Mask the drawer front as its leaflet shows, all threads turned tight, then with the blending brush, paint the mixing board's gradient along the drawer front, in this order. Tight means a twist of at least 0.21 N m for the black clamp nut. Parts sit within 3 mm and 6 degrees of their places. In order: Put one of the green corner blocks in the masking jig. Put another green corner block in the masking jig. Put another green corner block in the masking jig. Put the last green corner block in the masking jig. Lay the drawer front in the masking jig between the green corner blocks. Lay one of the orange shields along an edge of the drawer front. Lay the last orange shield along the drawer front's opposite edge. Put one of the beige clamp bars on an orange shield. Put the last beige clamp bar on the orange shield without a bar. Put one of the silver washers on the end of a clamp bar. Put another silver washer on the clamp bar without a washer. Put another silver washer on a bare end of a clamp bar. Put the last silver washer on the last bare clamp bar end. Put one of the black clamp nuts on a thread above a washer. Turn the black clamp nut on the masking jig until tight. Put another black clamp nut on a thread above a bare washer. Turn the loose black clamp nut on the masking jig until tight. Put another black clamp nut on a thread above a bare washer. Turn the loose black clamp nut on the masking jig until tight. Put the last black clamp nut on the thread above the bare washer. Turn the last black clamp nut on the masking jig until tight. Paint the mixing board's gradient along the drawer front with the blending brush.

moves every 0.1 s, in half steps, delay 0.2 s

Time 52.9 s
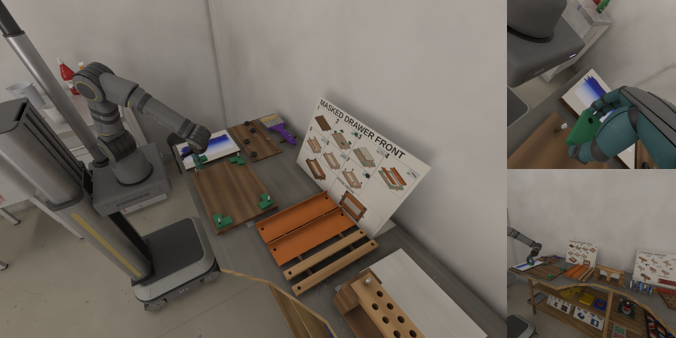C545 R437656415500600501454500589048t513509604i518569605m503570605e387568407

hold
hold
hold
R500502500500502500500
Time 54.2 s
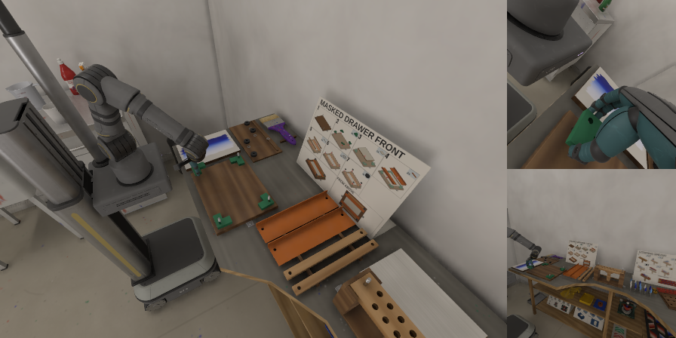C545 R435662412500600500455500589048t512509604i518569605m503570605e389569405

R500536500
R500534500
R497526500
R497520500
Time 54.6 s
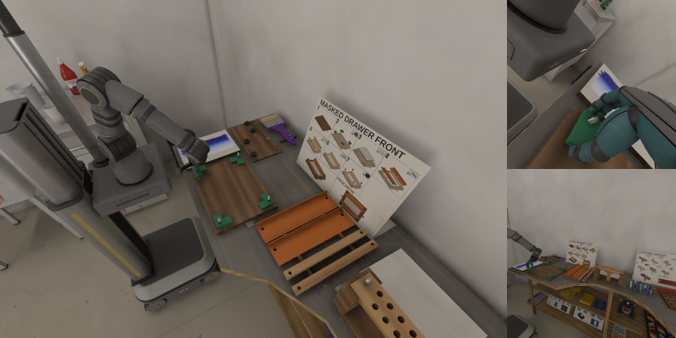C545 R435667412500600500455500589048t512509604i518569605m503570605e392570403

hold
hold
hold
hold
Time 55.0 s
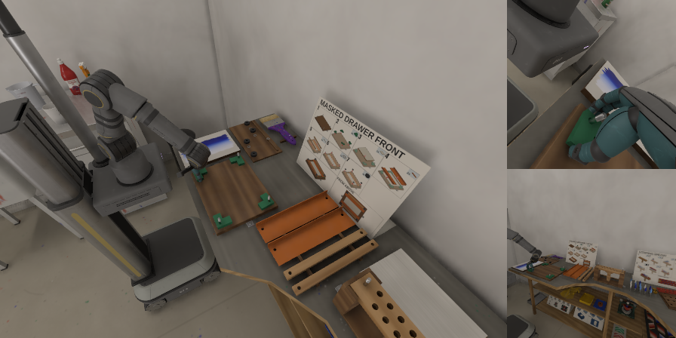C545 R435671412500600500455500589048t512509604i518569605m503570605e393571402

R500500500
Rt503520497i499486498m501493499
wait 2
Rt501513499i500492499m500496499
Rt500502500i500499500m500499500
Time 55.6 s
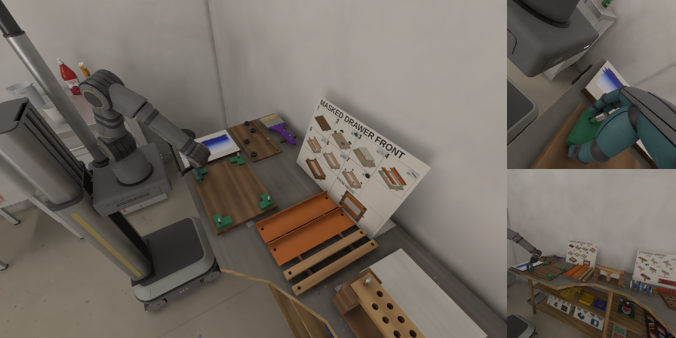C545 R435671412500600500455500589048t513509604i517569605m503570605e393571402

Rt499499500i500501500m500501500
Rt500499500i500501500m500502500
Rt500498500i500502500m500503500
Rt500498500i500503500m500503500
Rt500494500i501506500m500507500
Rt500495500m501507500
Rt500497500m501507500
Ri500501500
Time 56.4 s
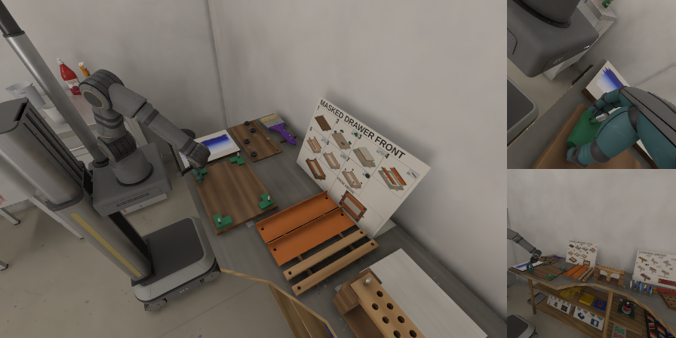C545 R435671412500600500455500589056t512505605i517574605m503574605e393571402

Rm500499500
R502502501m500497500
hold
hold
Rt501500500
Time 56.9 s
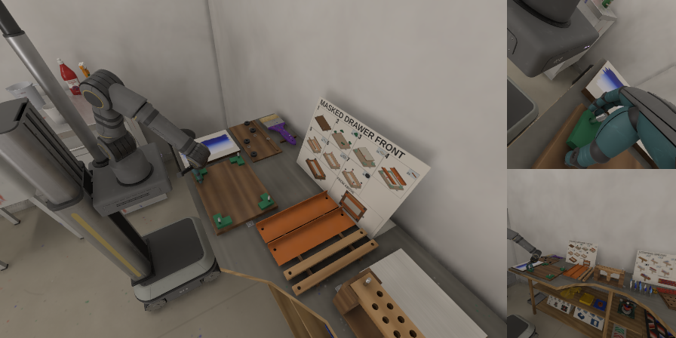C545 R435671412500600500455500589063t512502605i518577605m504578605e393571402

hold
Rt501501500
hold
R500490500
R500474500
R502448501
R502424501500502500500
R515410507500510500500
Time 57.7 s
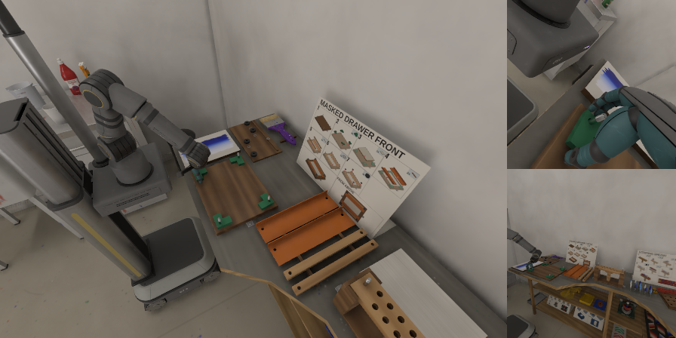C545 R435670412500600500455500589062t513502604i518577605m504577605e393571402

R539406519502528501500
R564420532502544501500
R584440543502560501500
R595458552502568501500
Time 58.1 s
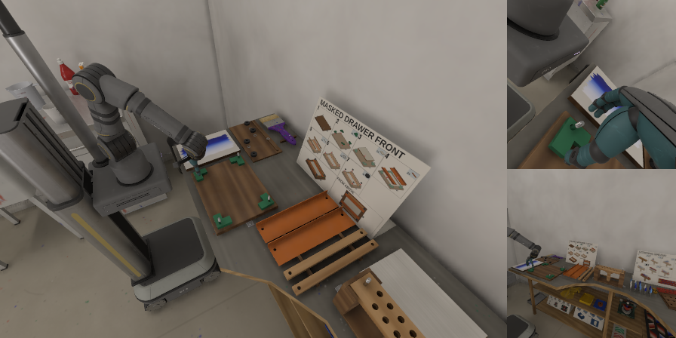C545 R436658413500600500459500591062t513502604i518577605m504577605e387568406

R597470558501574498500
R596474563500576500500
R591476569498576499500
R585476572498578499500
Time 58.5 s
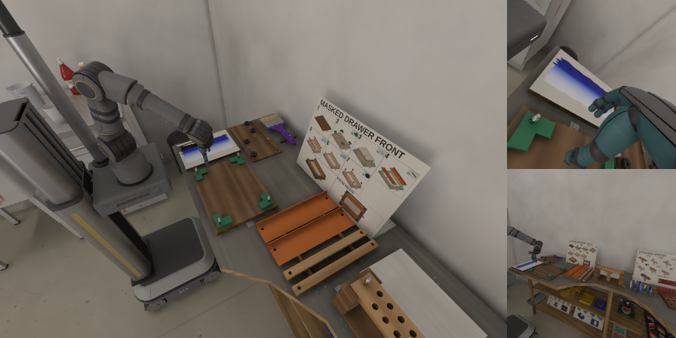C545 R449650420499600500490500599062t513502604i518577605m504577605e387568408

R579476577497578500500
R572476582497578500500
R564476586494576501500
R554478588494576501500
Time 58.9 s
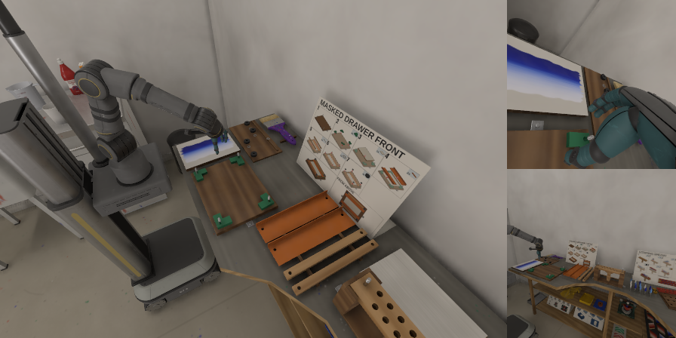C545 R462647430499600499529502596062t513502604i518577605m504577605e387567411

R546478589497576500500
R538476590498576499500
R529476591501578496500
R519476590502576494500
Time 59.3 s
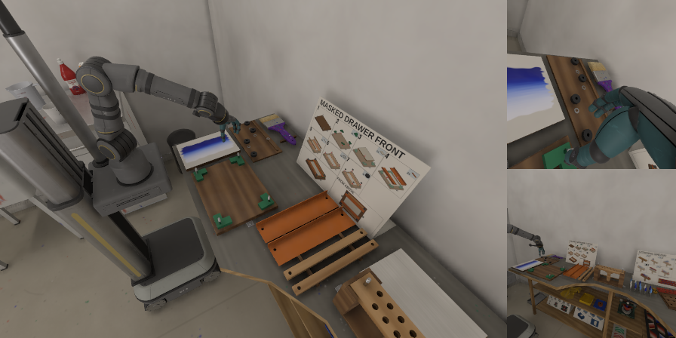C545 R471643443496600496563505577062t513502604i518577605m504577605e386567415

R511474591505576491500
R502474589504576488500
R495474589505576484500
R487476585505574478500
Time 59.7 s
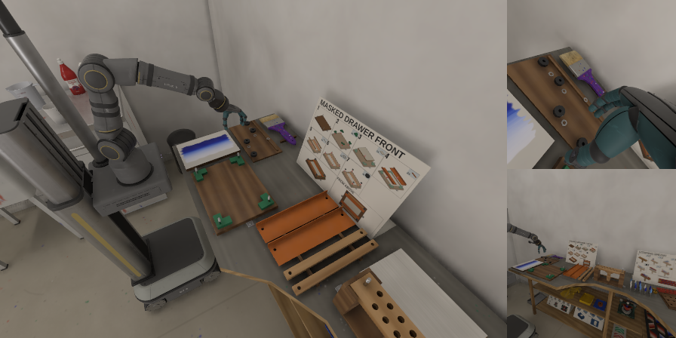C545 R474640456496600498588505547062t513502604i518577605m504577605e384566419

R483476581506572471500
R479476576503568464500
R477476572500566459500
R476478568497562456500
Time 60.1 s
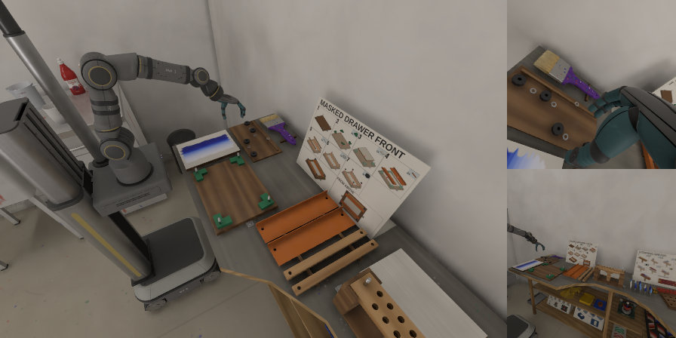C545 R472637469503600499599497510062t513502604i518577605m504577605e382566424

R476478561494556457500
R478482552492546462500
R481486542493536471500
R487490528494526479500
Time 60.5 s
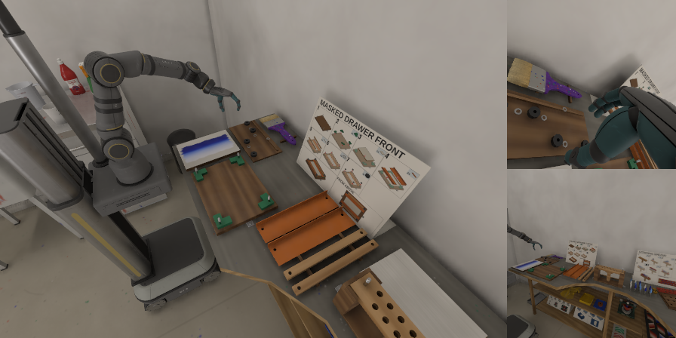C545 R469634479522597494595477478062t513502604i518577605m504577605e384567430

R492496516
R498498506498508493500
hold
hold
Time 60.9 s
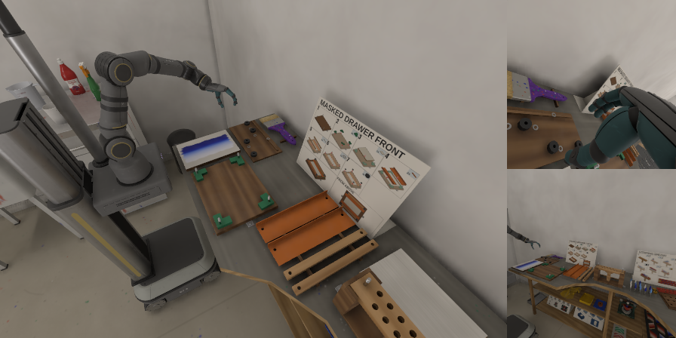C545 R466632485534593486586464464062t513502604i518577605m504577605e388570436

R501500498
hold
B500499500
B500494500
B500488500
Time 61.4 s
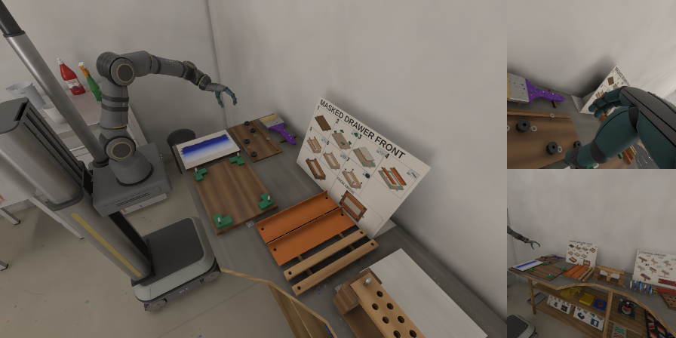C545 R466632485535593485585462463062t513502604i518577605m504577605e388570436

B500481500
B500474500
B501468500
B501462500
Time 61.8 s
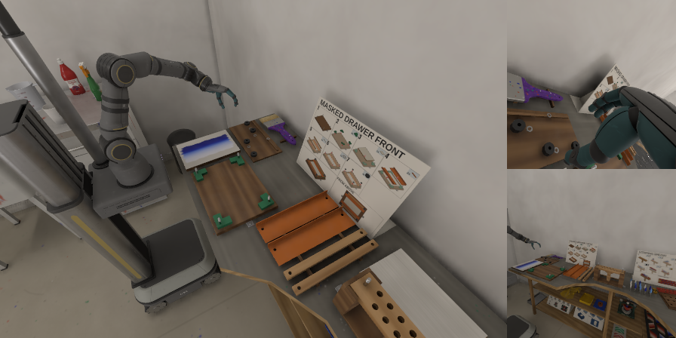C545 R468632481535593485585462463062t513502604i518577605m504577605e390570432

B500456500
B500450500
B500445499
B501441499
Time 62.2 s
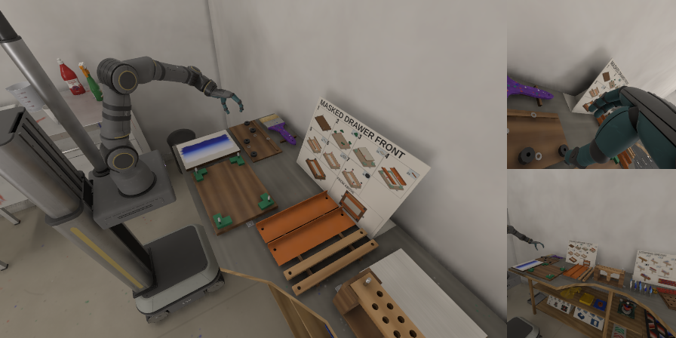C545 R475632468535593485585462463062t513502604i518577605m504577605e397570419

B501437500
B501433500
B500429500
B500426500
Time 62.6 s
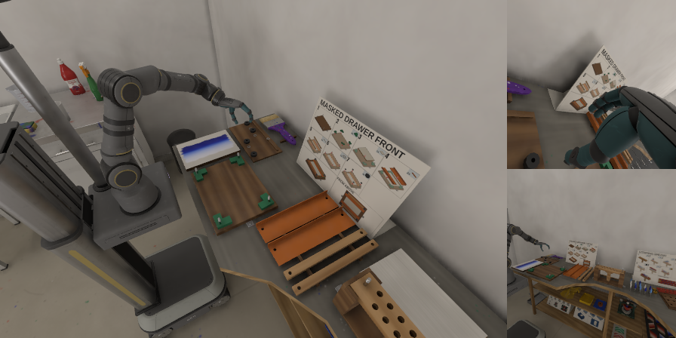C545 R486632447535593485585462463062t513502604i518577605m504577605e408570398

B501424500
B501423499
B501422499
B500422500
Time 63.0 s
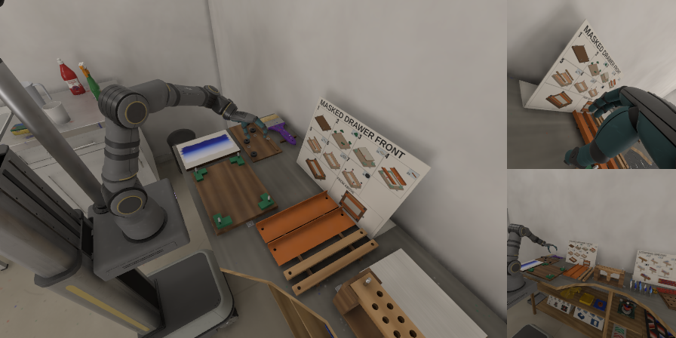C545 R499632420535593485585462463062t513502604i518577605m504577605e421570372

B501422500
B501423500
B501424500
B500426500
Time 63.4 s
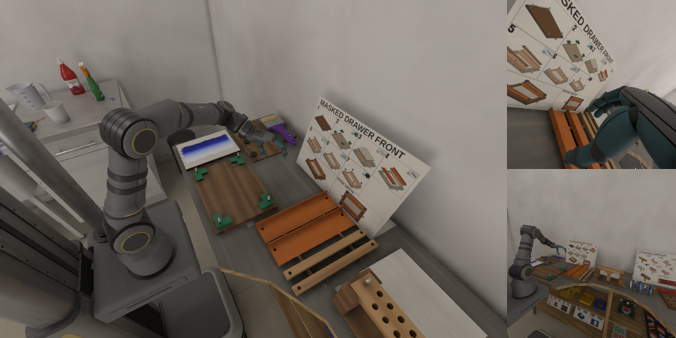C545 R514632392535593485585462463062t513502604i518577605m504577605e436570343

B500428499
B501432499
B501435500
B501439500
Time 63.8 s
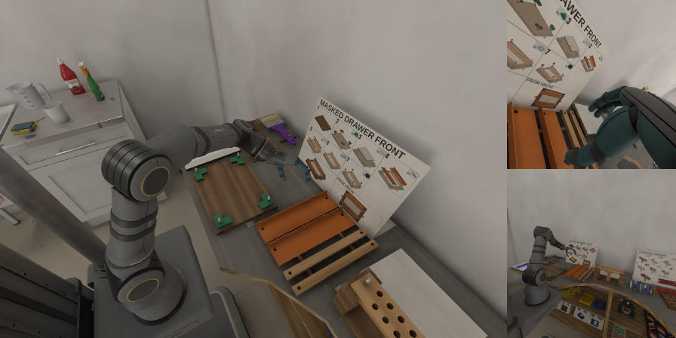C545 R528632364535593485585462463062t513502604i518577605m504577605e449570316

B500444500
B500449500
B500455500
B501460500
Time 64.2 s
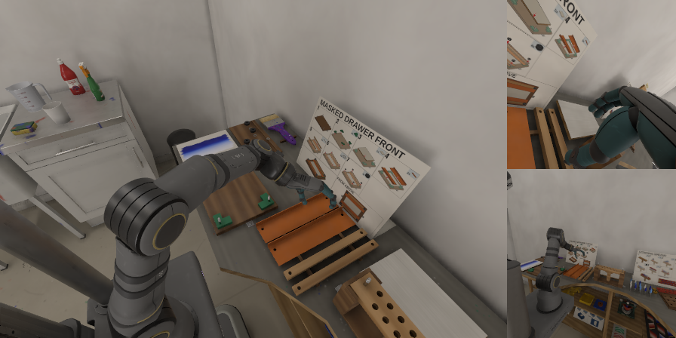C545 R539632342534593485585463463062t513502604i518577605m504577605e461570294

B501466500
B500472500
B500479499
B500486499
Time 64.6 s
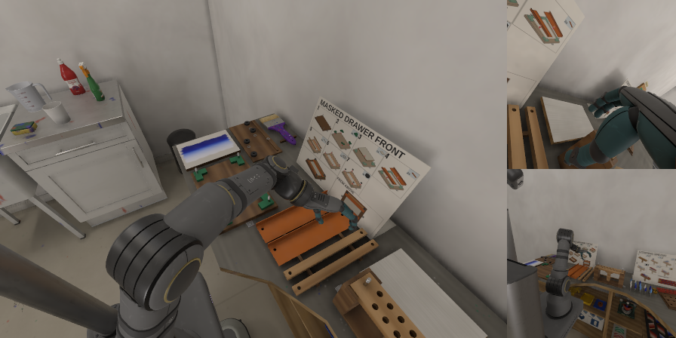C545 R547632327534593485585463463062t513502604i518577605m504577605e468570279

B500493500
B503494500
B513487500
B524475500
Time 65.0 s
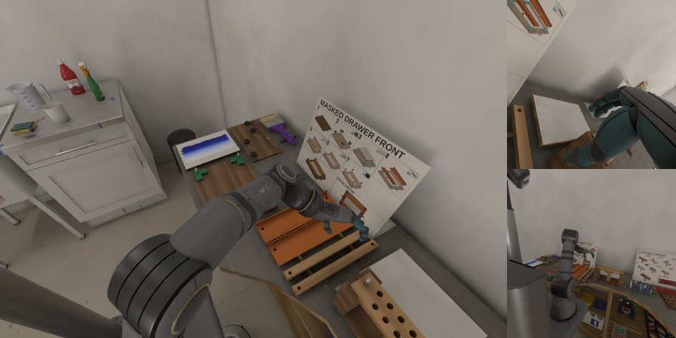C545 R550632321534593485585463463062t513502604i518577605m504577605e471570273

B532466500
B533464499
B529469499
B519480500
